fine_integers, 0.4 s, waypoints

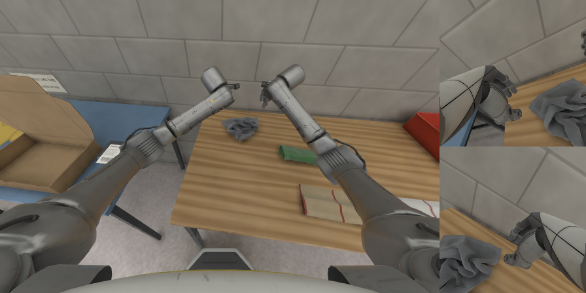R 818 -230 184, 15 13 -98, 99 -9 14, 32, tips 15 27 134, 25 75 136, 7 75 135, -11 75 131. L 804 -10 183, 15 -13 -98, -99 -9 -14, 38, tips 14 -23 134, 25 -78 135, 6 -78 135, -11 -78 131. Base. Head 0 49. Camera 135 -1 609, 66 0 -75, 0 -100 0
81813,-22960,18372,22954,21144,3048,3212,1460,2659,13434,2496,7492,13553,663,7489,13498,-1123,7549,13122,80415,-959,18336,-22890,21150,-3097,3800,1412,-2349,13410,2472,-7761,13513,637,-7779,13502,-1137,-7842,13118,0,0,0,13,8480

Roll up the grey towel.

81890,-22988,12747,22951,21141,3036,3214,1411,2664,13426,2494,7496,13551,661,7494,13495,-1121,7553,13118,80462,-987,12724,-22897,21154,-3115,3778,1413,-2367,13410,2471,-7730,13512,635,-7745,13496,-1135,-7815,13114,4,2,-1,4,8479
